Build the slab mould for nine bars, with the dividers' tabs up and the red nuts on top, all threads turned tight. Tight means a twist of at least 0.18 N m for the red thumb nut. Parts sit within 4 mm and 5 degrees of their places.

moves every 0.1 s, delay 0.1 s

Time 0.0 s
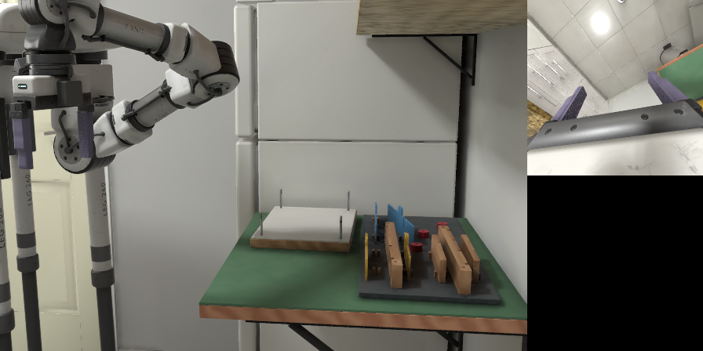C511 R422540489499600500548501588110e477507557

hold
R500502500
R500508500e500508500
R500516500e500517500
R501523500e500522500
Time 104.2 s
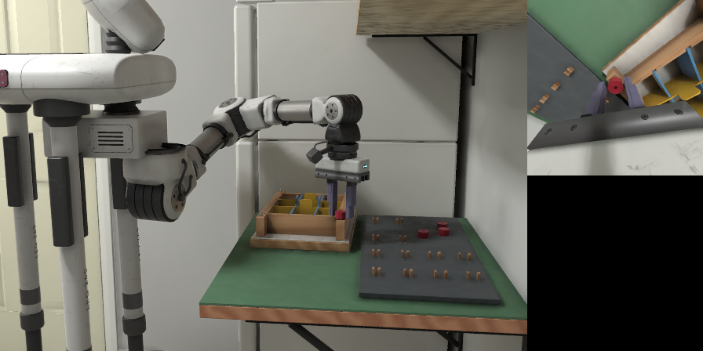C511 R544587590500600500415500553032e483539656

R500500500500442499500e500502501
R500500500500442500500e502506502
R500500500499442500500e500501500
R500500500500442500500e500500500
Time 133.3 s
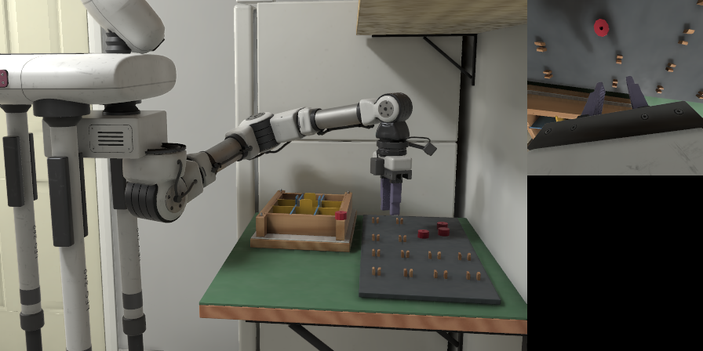C511 R578589599500600499528499404039e505549645

R538518510500491499500
R526516507
R513509504501499499500
R504503501
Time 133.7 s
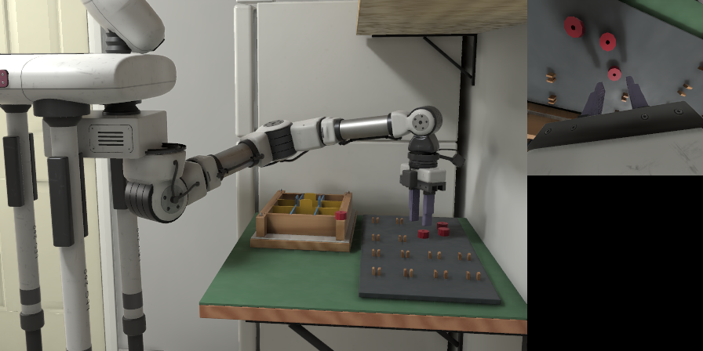C511 R592595603500600499538499407039e511552640

hold
hold
R500508500
R501515500
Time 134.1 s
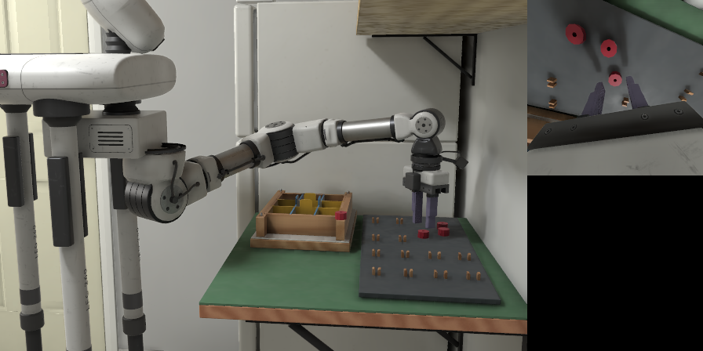C511 R593596603501600500538499407039e511553639

R501515500
R500511500
R499506500
hold
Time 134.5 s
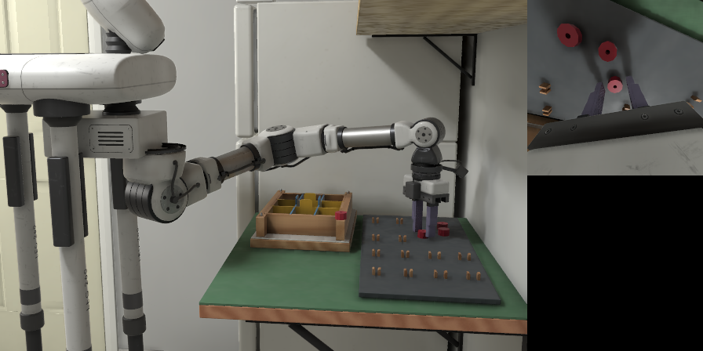C511 R594602603501600500538499407039e511555640

hold
R500500500499500500461
hold
hold
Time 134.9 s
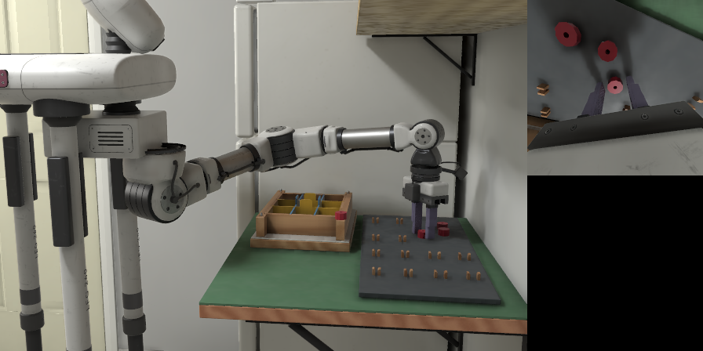C511 R593602603501600499538499407039e511555640

hold
hold
hold
hold
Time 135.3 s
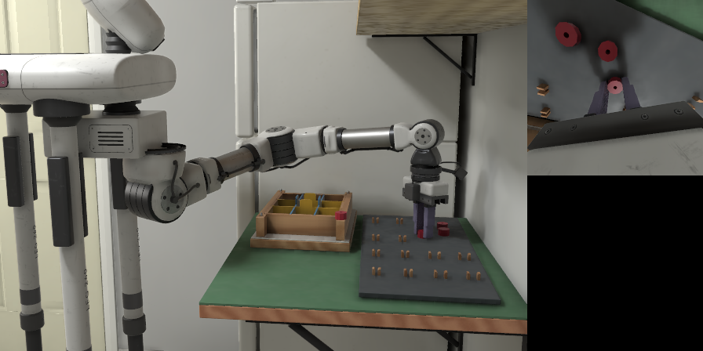C511 R593602603501600499538499407024e511556640

hold
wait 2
R500488501
R498478504500499500500
R489475516500497500500
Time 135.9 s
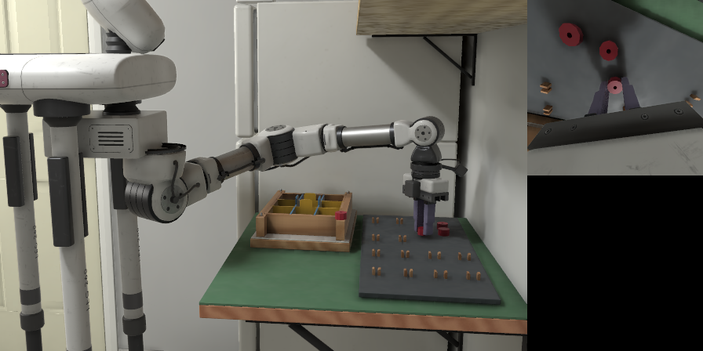C511 R594599604501600499538499408024e511555640

R479479529500495500500
R472483540500492500500
R469485546500489500500
R467486548500487501500
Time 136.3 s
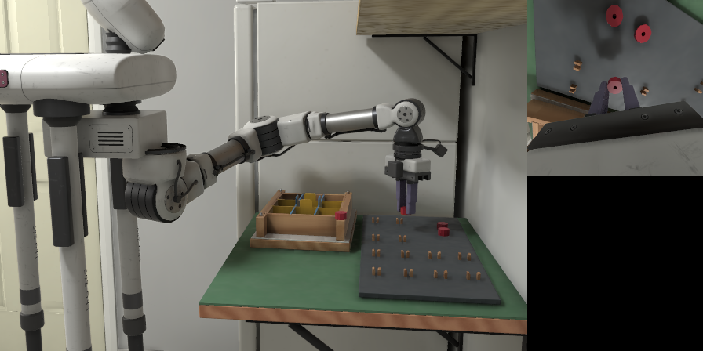C511 R582590620502600499549498413024e498549651

R467487548500486501500
R467487547500486500500
R467487547500487500500e463497519
R468489547500488501500
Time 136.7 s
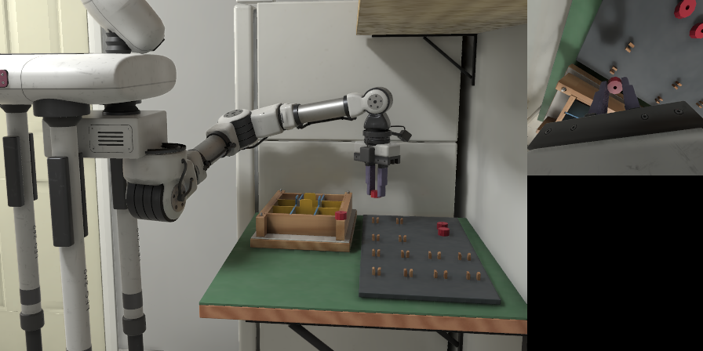C511 R570585638502600499564498423024e485547658

R470493544500489501500
R477501533
R485509521501497500500
R493509510
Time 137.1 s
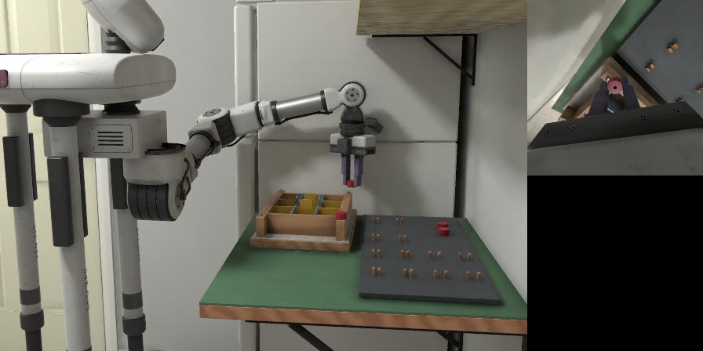C511 R558583655501600499573499432024e471546664

hold
hold
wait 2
R501501500499500500504
R500502500
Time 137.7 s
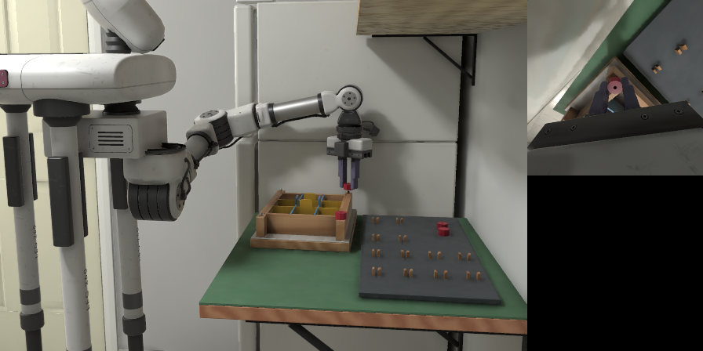C511 R557585656501600500574499432024e469548665

R500503500500501500500
R500503500
R500504500
R500504500
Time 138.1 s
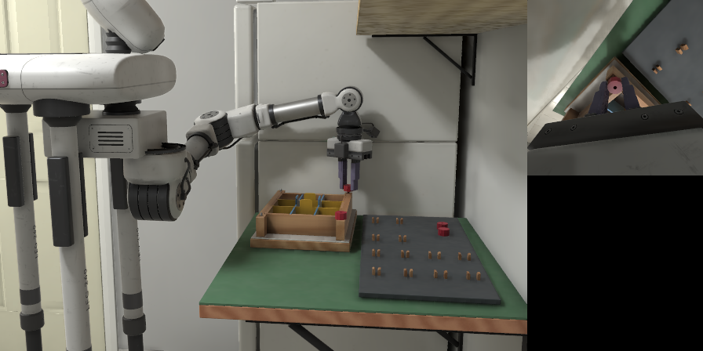C511 R557586656501600499573499432024e469548666

hold
R500502500
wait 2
R500501500500523500500
R500500500500546500500e501501500
